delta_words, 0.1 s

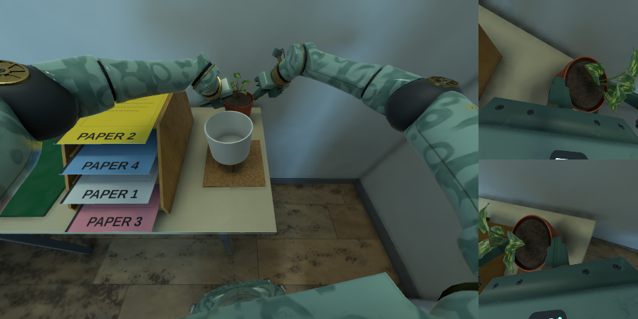R 63 348 573, -52 76 38, 81 30 50, 0. L -68 345 527, 11 77 62, 95 -26 15, 0. Base. Head -10 53. Camera 454, 0 80 60, 100 0 0

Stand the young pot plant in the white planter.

R left 8 near 3 tipaway 0 open 1 L right 8 down 1 away 1 cw 1 B500500500
